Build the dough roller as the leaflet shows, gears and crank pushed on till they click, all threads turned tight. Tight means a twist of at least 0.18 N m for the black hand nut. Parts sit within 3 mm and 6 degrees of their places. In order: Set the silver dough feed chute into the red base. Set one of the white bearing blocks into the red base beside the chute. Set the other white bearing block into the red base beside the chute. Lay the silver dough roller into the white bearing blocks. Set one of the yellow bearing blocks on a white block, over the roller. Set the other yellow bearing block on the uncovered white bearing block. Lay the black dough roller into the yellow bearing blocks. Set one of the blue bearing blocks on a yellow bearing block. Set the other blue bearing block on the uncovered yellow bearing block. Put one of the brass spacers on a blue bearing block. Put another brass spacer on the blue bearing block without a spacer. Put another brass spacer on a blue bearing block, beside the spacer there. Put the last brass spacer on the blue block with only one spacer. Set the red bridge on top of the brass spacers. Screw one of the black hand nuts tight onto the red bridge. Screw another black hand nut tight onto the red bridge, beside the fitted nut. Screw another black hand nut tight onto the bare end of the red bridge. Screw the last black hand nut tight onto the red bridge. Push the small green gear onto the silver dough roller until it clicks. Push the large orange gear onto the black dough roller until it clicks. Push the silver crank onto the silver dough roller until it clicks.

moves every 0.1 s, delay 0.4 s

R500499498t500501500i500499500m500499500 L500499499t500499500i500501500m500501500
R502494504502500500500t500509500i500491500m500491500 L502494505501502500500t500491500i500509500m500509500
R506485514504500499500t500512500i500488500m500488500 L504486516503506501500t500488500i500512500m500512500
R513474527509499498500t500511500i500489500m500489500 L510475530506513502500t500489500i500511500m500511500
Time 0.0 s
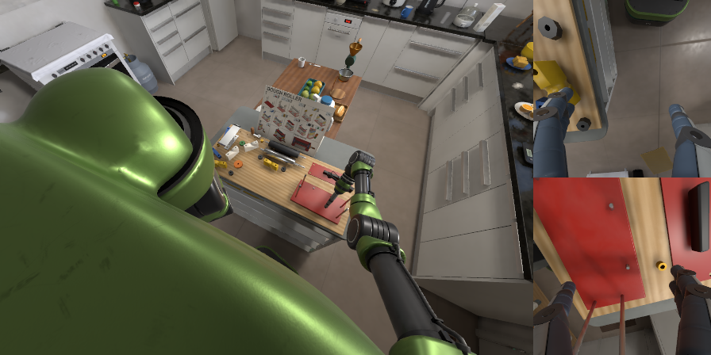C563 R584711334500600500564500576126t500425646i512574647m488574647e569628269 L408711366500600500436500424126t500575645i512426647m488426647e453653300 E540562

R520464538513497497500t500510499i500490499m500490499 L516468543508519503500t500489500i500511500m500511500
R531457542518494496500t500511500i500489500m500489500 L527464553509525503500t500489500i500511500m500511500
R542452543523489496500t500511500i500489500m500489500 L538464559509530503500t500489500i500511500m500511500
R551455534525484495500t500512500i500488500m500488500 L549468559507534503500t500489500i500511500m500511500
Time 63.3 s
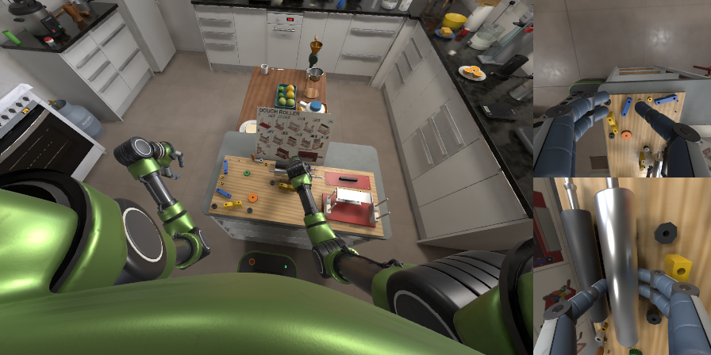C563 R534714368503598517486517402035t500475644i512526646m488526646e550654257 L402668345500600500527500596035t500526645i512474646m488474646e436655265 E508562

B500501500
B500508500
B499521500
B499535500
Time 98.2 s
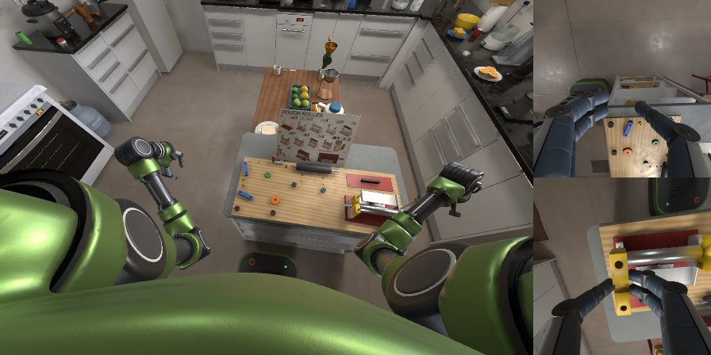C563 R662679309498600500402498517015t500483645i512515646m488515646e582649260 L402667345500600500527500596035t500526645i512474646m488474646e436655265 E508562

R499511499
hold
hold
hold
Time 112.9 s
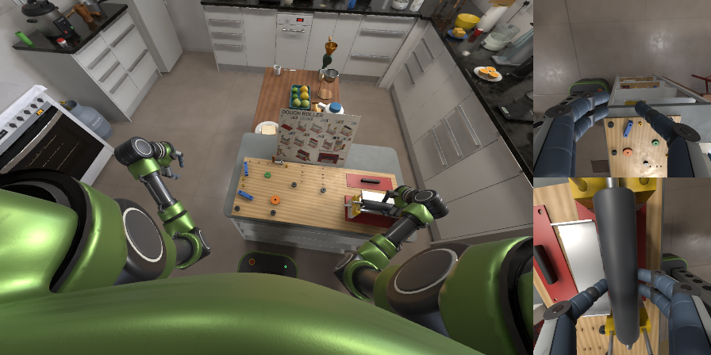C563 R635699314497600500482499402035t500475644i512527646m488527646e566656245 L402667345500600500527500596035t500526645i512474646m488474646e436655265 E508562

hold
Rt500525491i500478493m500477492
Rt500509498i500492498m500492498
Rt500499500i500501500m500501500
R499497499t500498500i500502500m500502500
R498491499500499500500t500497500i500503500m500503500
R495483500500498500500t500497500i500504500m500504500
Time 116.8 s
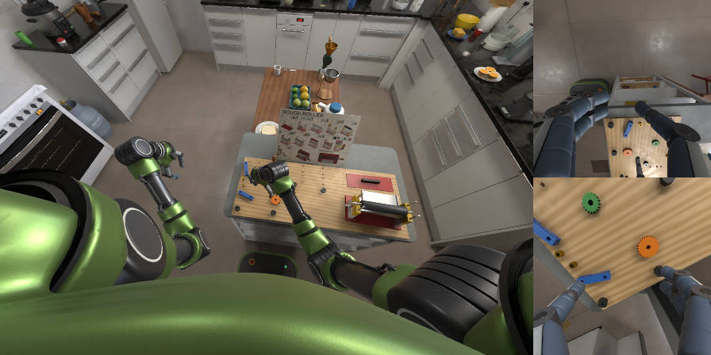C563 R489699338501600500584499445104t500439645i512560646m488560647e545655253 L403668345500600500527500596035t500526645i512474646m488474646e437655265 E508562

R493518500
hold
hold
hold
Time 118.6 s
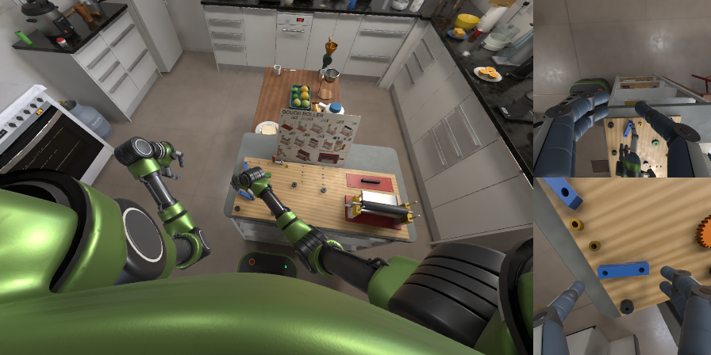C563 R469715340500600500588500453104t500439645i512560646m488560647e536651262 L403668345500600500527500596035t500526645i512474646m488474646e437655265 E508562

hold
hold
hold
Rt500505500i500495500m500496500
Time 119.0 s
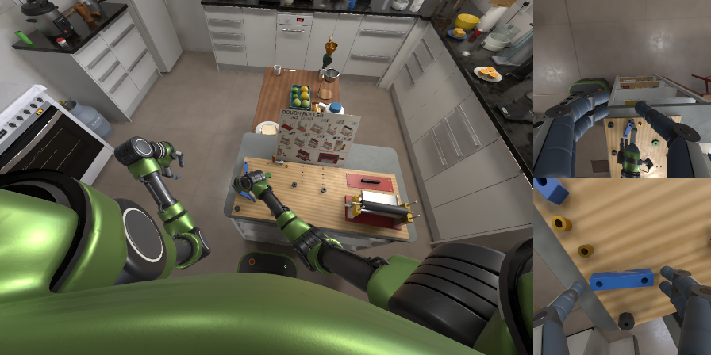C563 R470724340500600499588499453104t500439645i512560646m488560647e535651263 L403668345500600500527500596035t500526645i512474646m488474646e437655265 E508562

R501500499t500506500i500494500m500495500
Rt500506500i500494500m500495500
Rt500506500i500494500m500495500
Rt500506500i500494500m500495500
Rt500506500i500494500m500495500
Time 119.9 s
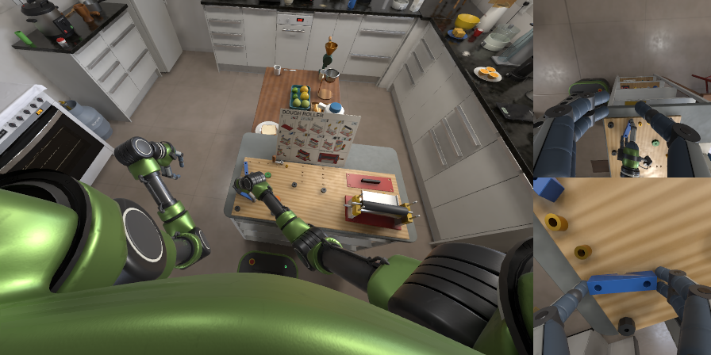C563 R470726340500600499588500453088t500448645i512552646m488552647e535650264 L403668345500600500527500596035t500526645i512474646m488474646e437655265 E508562

R502488499t500514500m500491500
R507478498500502500500i500489500
R522470494500505500500t500512500m500490500
R539468489500509500500
R553469485500512500500
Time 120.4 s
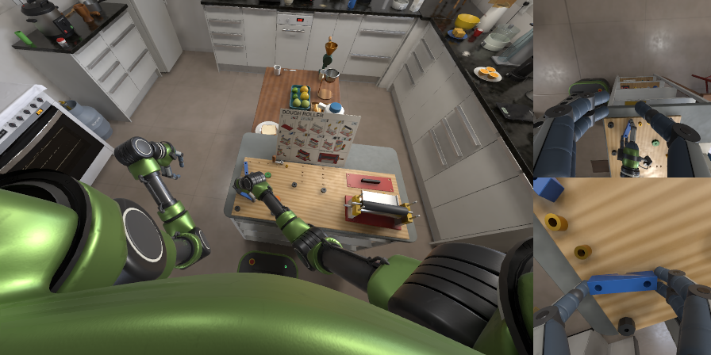C563 R470725340500600499588500453086t500449645i512551647m488552647e535650264 L403668345500600500527500596035t500526645i512474646m488474646e437655265 E508562

R559470485500513500500
R562472485500513500500
R562473485500513499500
R563475486500512499500
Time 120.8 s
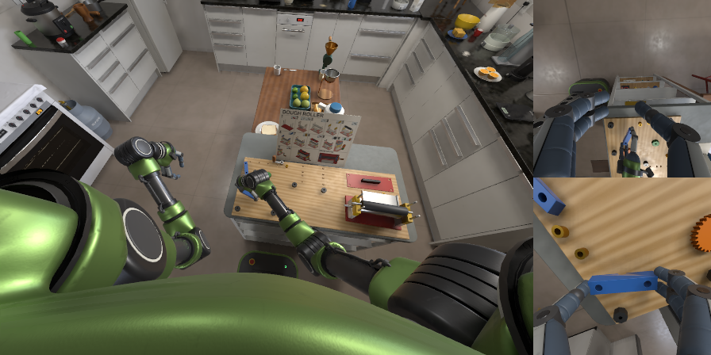C563 R476717339500600500586500449085t500450645i512551647m488552647e540653258 L403668345500600500527500596035t500526645i512474646m488474646e437655264 E508562

R563476486500512499500
R564478486500512499500
R564479486500512499500
R565479486500511499500
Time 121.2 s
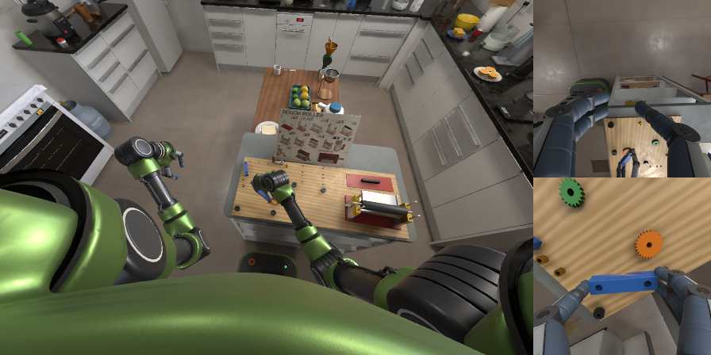C563 R496707334499600500577501437085t500450645i512551647m488552647e549656246 L402668345500600500527500596035t500526645i512474646m488474646e436655265 E508562

R565480487500511500500
R566481487500511500500
R566482487499511499500
R566483488499511499500
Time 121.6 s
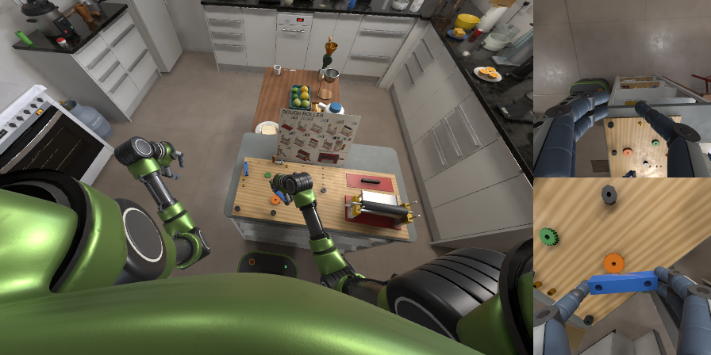C563 R517699330500600500567500426085t500450645i512551647m488552647e555657235 L402668345500600500527500596035t500526645i512474646m488474646e436655265 E508562

R566484488500511499500
R566484488500511499500
R567485488500511499500
R567485488500512499500
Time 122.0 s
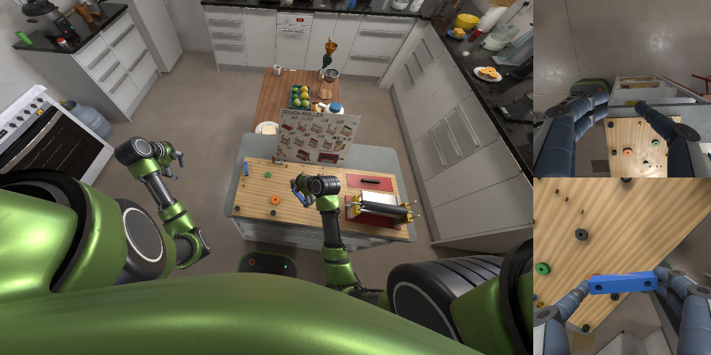C563 R539693326499600500557501418085t500450645i512551647m488552647e555656227 L402668346500600500527500596035t500526645i512474646m488474646e436655265 E508562

R567486488500512499500
R568487489500512499500
R568488489499511499500
R568488489499512499500
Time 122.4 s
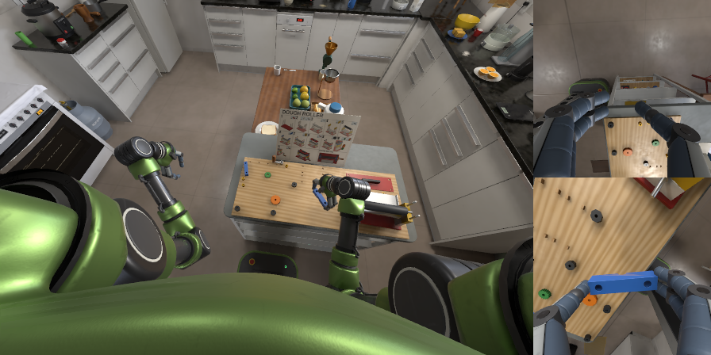C563 R562687322499600500546500411085t500450645i512551647m488552647e552656225 L402668346500600500527500596035t500526645i512474646m488474646e436655265 E508562

R568488489500512500500
R568489489500512499500
R569490490500513499500
R568491490500513499500
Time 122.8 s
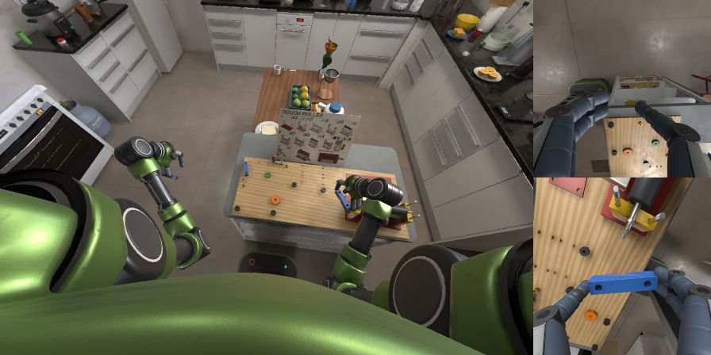C563 R584683318500600500533500406085t500450645i512551647m488552647e551657230 L402668346500600500527500596035t500526645i512474646m488474646e436655265 E508562

R568491490500514499500
R568492490500515500500
R568493490500516499500
R568495491500517499500
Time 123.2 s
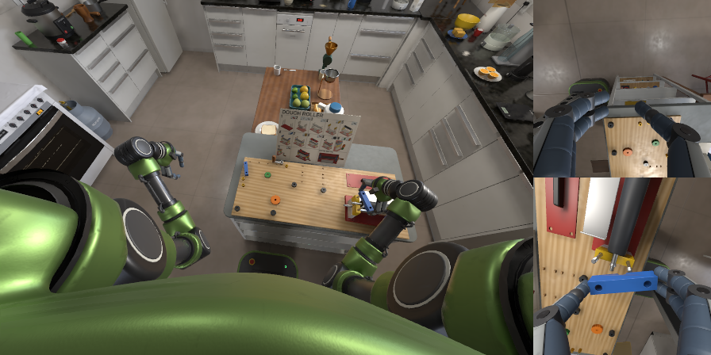C563 R607679314500600500519500402085t500450645i512551647m488552647e557657239 L402668346500600500527500596035t500526645i512474646m488474646e436655265 E508562

R567498492500518499500
R565502494499515499500
R560507497500510499500
R543514499
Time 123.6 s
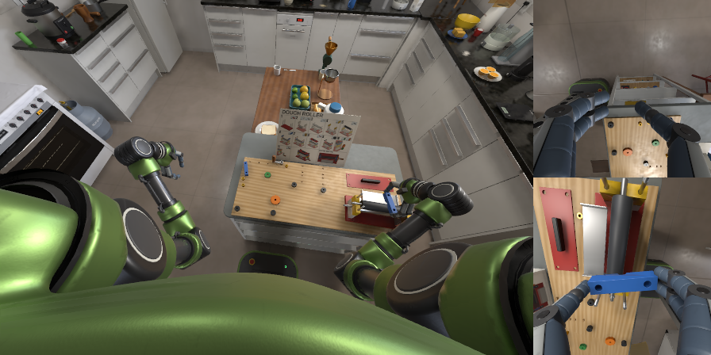C563 R630676311499600500502500400085t500450645i512551647m488552647e568655246 L402668345500600500527500596035t500526645i512474646m488474646e436655265 E508562

R524518500
R508514500
R501506500
hold
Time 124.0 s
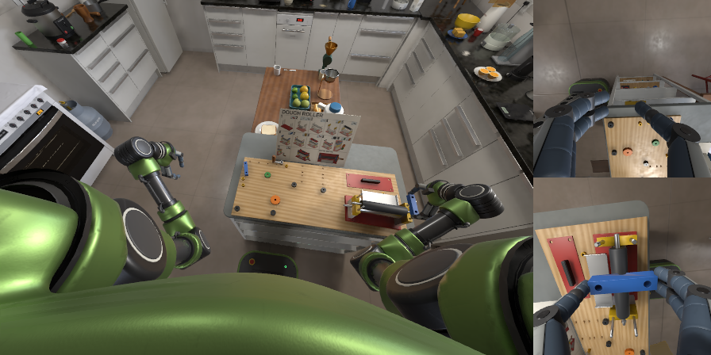C563 R653677309500600500484500401085t500450645i512551647m488552647e580652251 L402667345500600500527500596035t500526645i512474646m488474646e436655265 E508562

hold
hold
hold
hold
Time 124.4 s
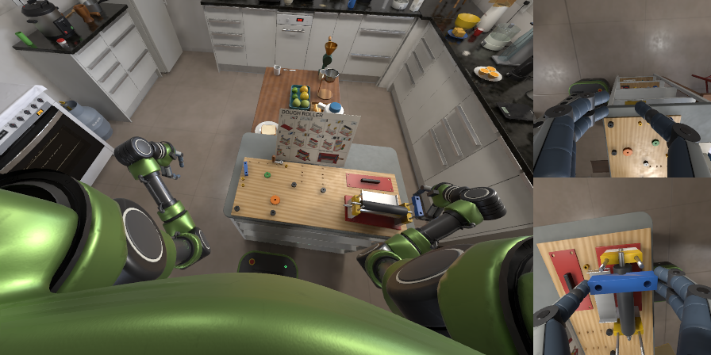C563 R659682310500600500482500402085t500450645i512551647m488552647e583651252 L402667345500600500527500596035t500526645i512474646m488474646e436655265 E508562

hold
R498499499
hold
hold
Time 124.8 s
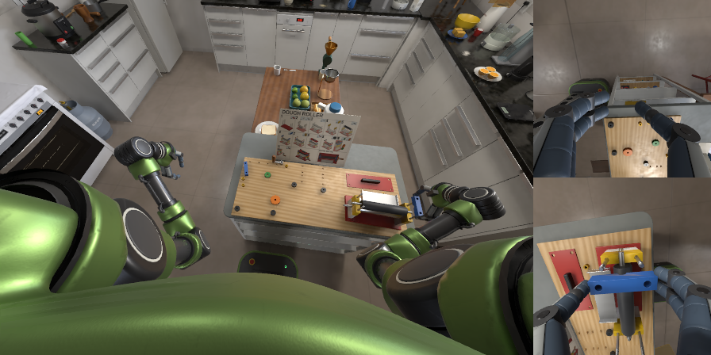C563 R659682310500600500482500402085t500450645i512551647m488552647e583651252 L402668345500600500527500596035t500526645i512474646m488474646e436655265 E508562

hold
hold
hold
hold
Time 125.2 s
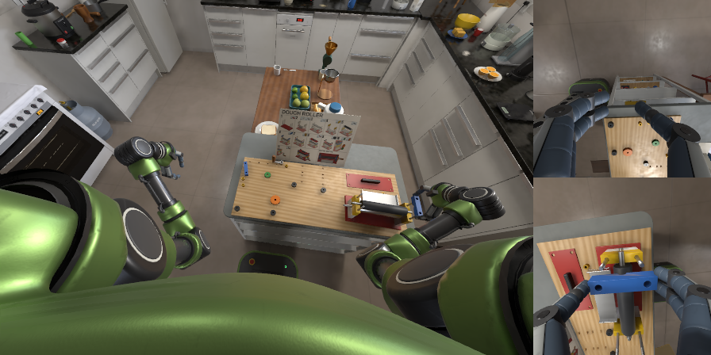C563 R659682310500600500483500402085t500450645i512551647m488552647e583651252 L402667345500600500527500596035t500526645i512474646m488474646e436655265 E508562

hold
R506500498500500501500
R513501497500500502500
R514503497
R509504498
R503505499
R500505499
R499507499
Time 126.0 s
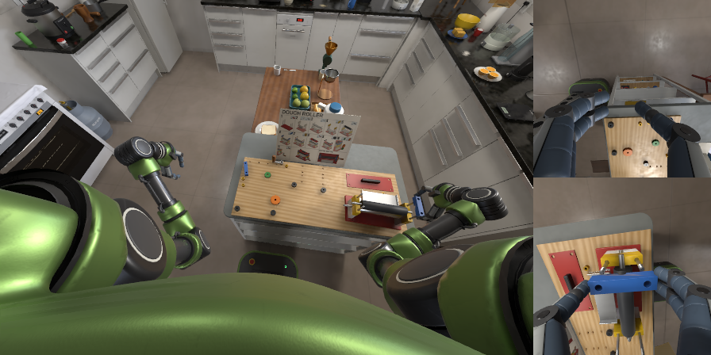C563 R662682309499600500482500402085t500450645i512551647m488552647e585650253 L402668345500600500527500596035t500526645i512474646m488474646e436655265 E508562

R499510499
R499513499
R499515499
R499511499
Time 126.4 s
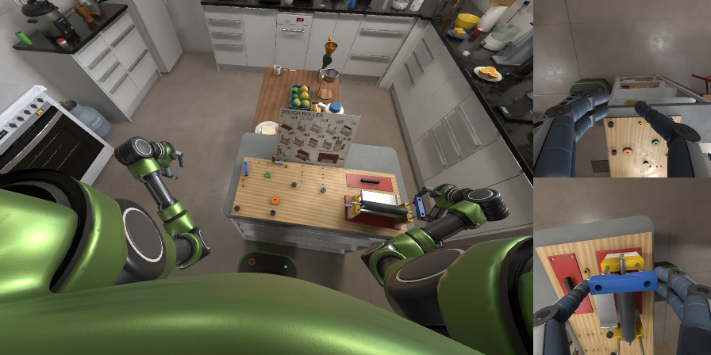C563 R663685309498600500483500402085t500450645i512551647m488552647e586649253 L402667345500600500527500596035t500526645i512474646m488474646e436655265 E508562

hold
hold
hold
R499508499
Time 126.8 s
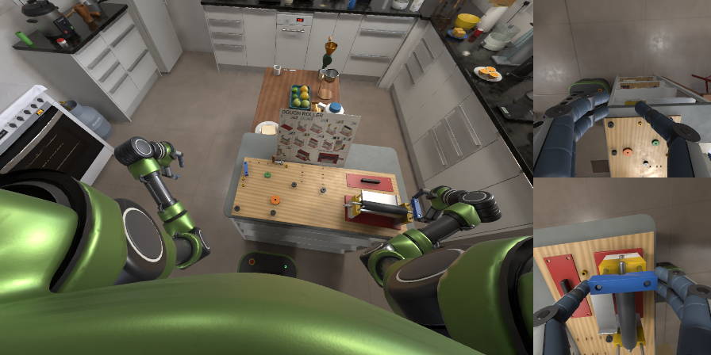C563 R663689309499600500483500402085t500450645i512551647m488552647e586650253 L402667345500600500527500596035t500526645i512474646m488474646e436655265 E508562

R500516499
R500520499
R500517499
R499513499
R499510499
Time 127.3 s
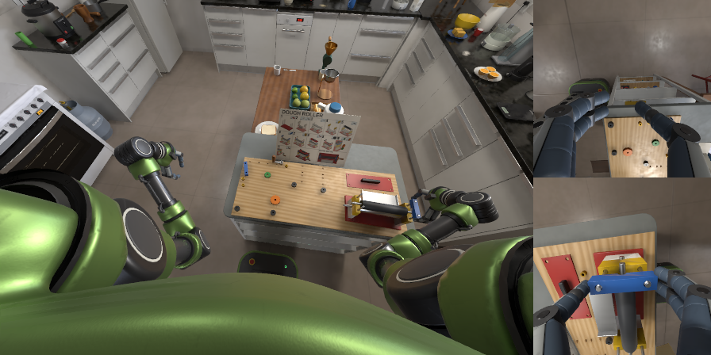C563 R663690309499600500483500402085t500450645i512551647m488552647e585650252 L402667345500600500527500596035t500526645i512474646m488474646e436655265 E508562

R499506499500500500500
hold
hold
hold
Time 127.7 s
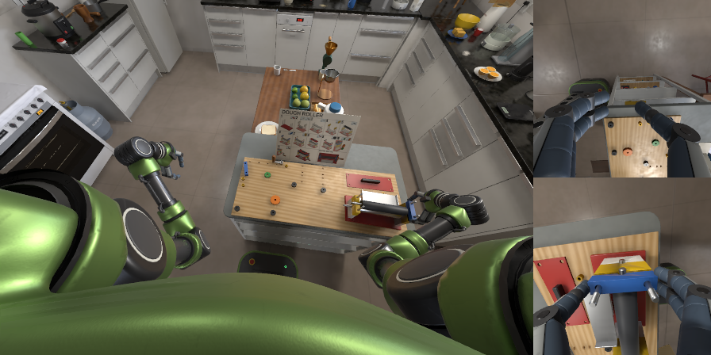C563 R663697309498600500482500402085t500450645i512551647m488552647e584650252 L402667345500600500527500596035t500526645i512474646m488474646e436655265 E508562

Rt500509500i500492500m500492500 L509505503500507500500
R500501499t500503500i500497500m500497500 L519512508500515500500t500497499i500502500m500502500
Rt500499500i500501500m500501500 L532521514500522500500t500501500i500499500m500499500
R499499499t500498500i500502500m500502500 L542527518500525500500t500497500i500502500m500502500
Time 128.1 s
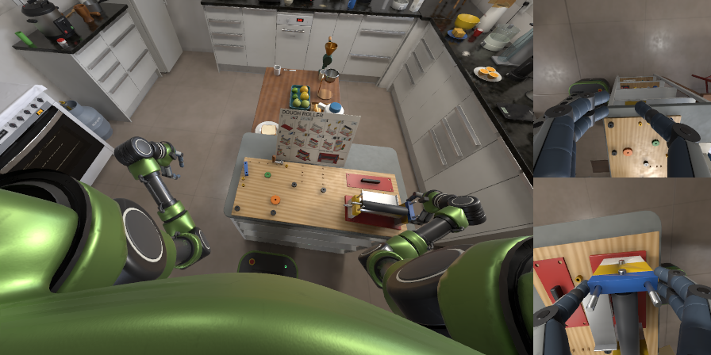C563 R663698310499600500482500402085t500450645i512551646m488552647e585650252 L402668346500600500527500596035t500526645i512474646m488474646e436655265 E508562

R498492499t500497500i500503500m500503500 L548531521500525500500t500501501i500500501m500500501
R494484499500499500500t500496500i500504500m500504500 L550533522501524500500
R481474501500497500500t500493500i500506500m500506500 L550534522501522499500
R464469503500495500500i500504500m500504500 L550534521501522499500
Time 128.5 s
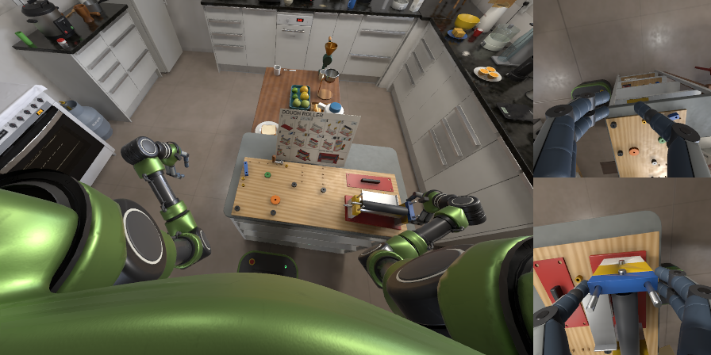C563 R663698310499600500482500402087t500449645i512552646m488553646e585650252 L407671348500600500540500592033t500525645i512475646m488475646e437655265 E508562

R449465505500494500500m500502500 L550534521500521499500
R442463506500493499500 L550534522501521499500
R439462506500493500500 L550534523501521499500
R439462507500494500500 L550534523501521499500
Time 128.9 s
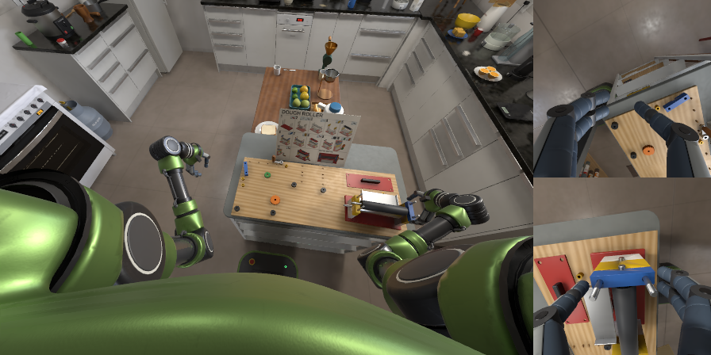C563 R661694309499600500484500401096t500444645i512557646m488557646e583651252 L424682355499600500564501577034t500526646i512475647m488475647e439656265 E508562

R440463506500494500500 L551534522500522500500
R444465506500494500500 L551533522500523500500
R454470504500494500500 L549532521501526499500
R465478503500495501500 L545530519501527499500
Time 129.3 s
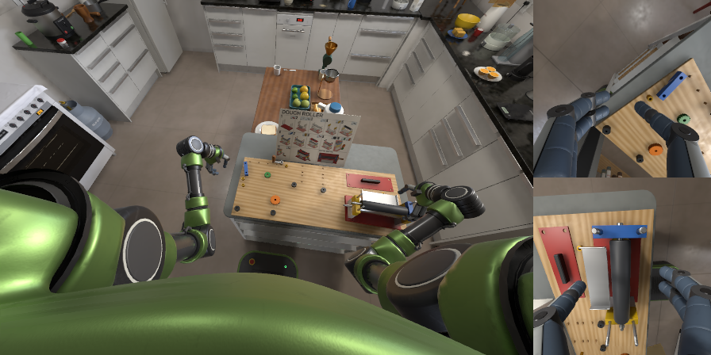C563 R643682312500600500491500400101t500440645i512559646m488559646e574654249 L442694363500600500581500558034t500526646i512475647m488475647e441655270 E508562

R480487501 L533527514501522499500
R490494500 L520522508501515499500
L508515503
hold
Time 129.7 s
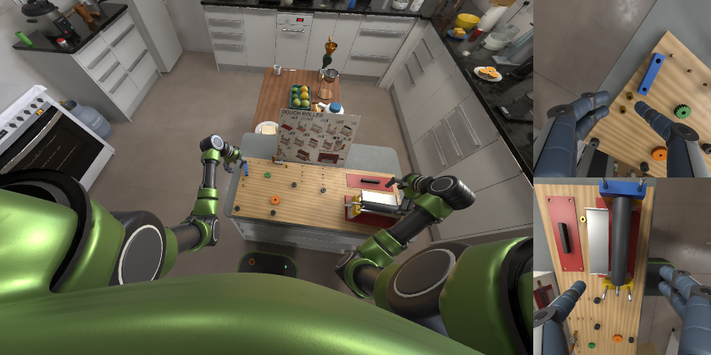C563 R624670314501600500498500400101t500440645i512559646m488559646e566655246 L459706371499600499594501534034t500526646i512475647m488475647e444652279 E508562

hold
L499499498500500500500
hold
hold
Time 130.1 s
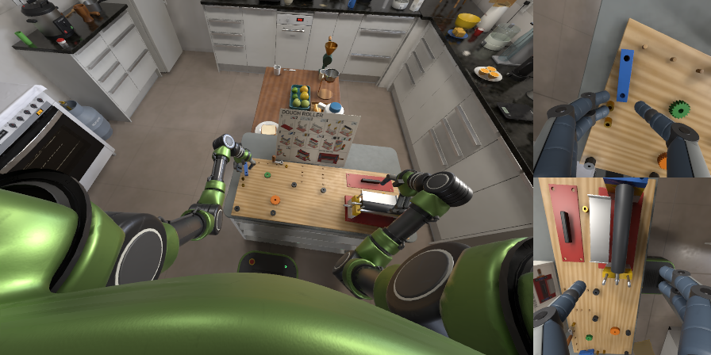C563 R619667314500600500501500400101t500440645i512559646m488559646e565656246 L468714375500600500599500513034t500526646i512475647m488475647e446650286 E508562

hold
hold
hold
hold
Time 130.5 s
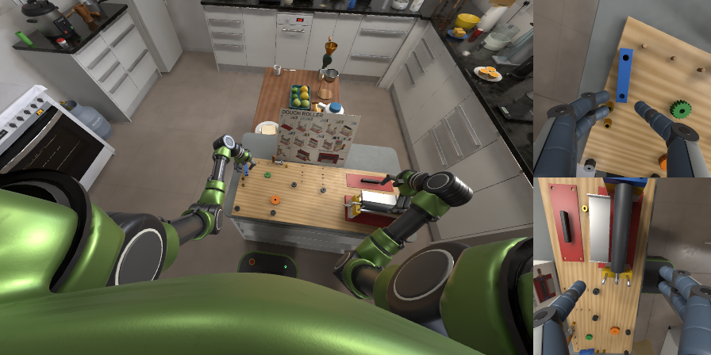C563 R619667315500600500501500400101t500440645i512559646m488559646e565656246 L468715375500600500599500513034t500526646i512475647m488475647e446650287 E508562

hold
L498500499
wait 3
L499510501
L499521501
L499528501
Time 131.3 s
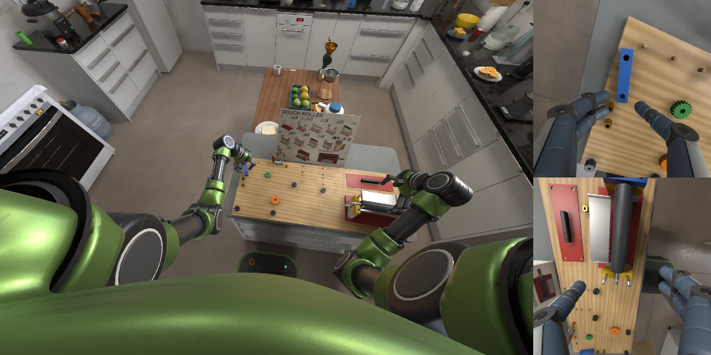C563 R619667315500600500501500400101t500440645i512559646m488559646e565656246 L468715375500600500599500513034t500526646i512475647m488475647e446650287 E508562

L499526501
L499517500
L499509499
hold
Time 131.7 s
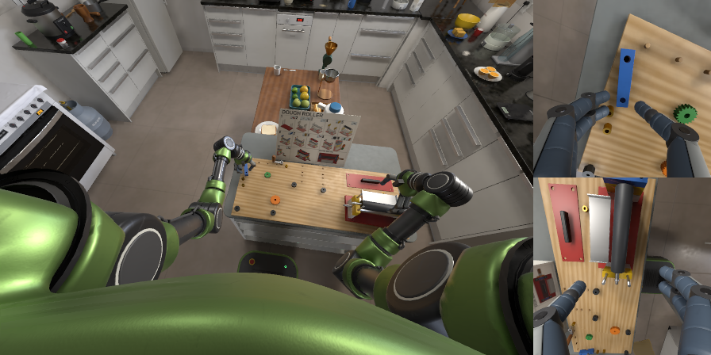C563 R619667315500600500501500400101t500440645i512559646m488559646e565656246 L468719376500600500599500513034t500526646i512475647m488475647e446649288 E508562

hold
L500499499
hold
hold
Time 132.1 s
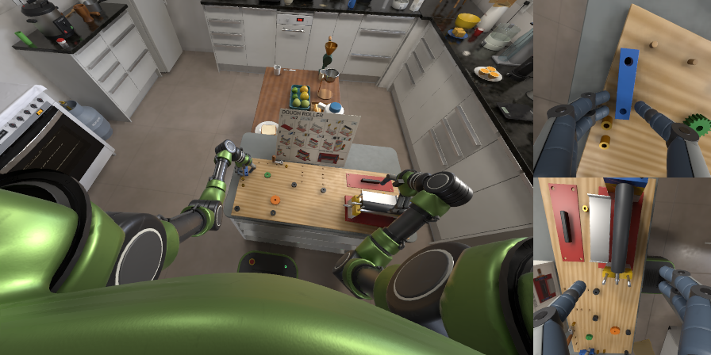C563 R619667314500600500501500400101t500440645i512559646m488559646e565656246 L468725376500600500599500513034t500526646i512475647m488475647e446648289 E508562

hold
L500499500
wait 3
Lt500495500i500506500m500505500
L500500499m500506500
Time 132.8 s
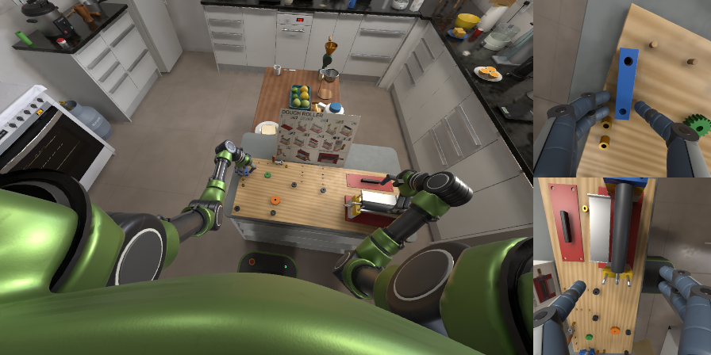C563 R619667314500600500501500400101t500440645i512559646m488559646e565656246 L468725376500600500599500513034t500526646i512475647m488475647e446648290 E508562

Lt500494500i500506500m500506500
Lt500494500i500507500m500506500
Lt500494500i500506500m500506500
Lt500494500i500507500m500506500
Lt500498499i500503499m500502499
L499500499t500495498i500506498m500504498
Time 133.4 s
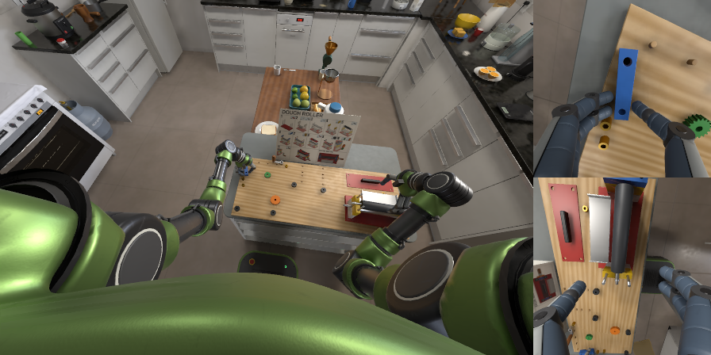C563 R619667314500600500501500400101t500440645i512559646m488559646e565656246 L468725376500600500599500513024t500521646i512480647m488480647e446648290 E508562

Lt500491496i500508496m500507497
L499498499t500488495i500510496m500509497
L499488498
L499478495
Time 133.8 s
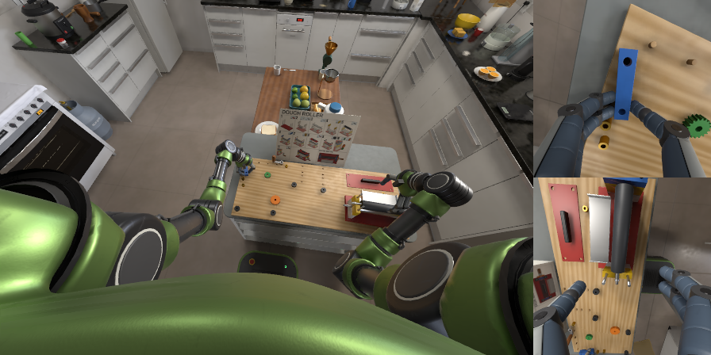C563 R619667315500600500501500400101t500440645i512559646m488559646e565656246 L468725376500600500599500513017t500518646i512484648m488484647e446648290 E508562

L497471482
L496471468m500509497
L495475463
L496481469
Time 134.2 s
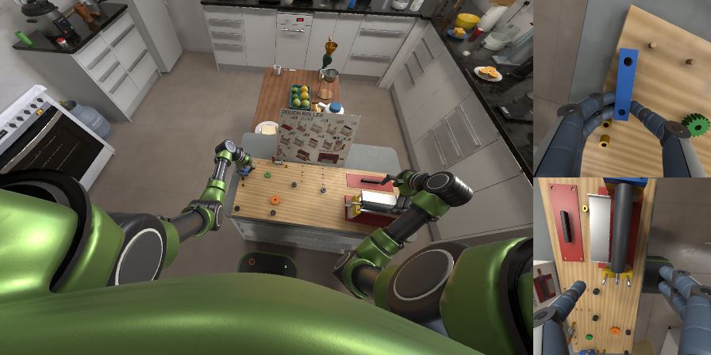C563 R619667314500600500501500400101t500440645i512559646m488559646e565656246 L468724376500600500599500513015t500516645i512485647m488484647e446648289 E508562

L497489481
hold
hold
hold
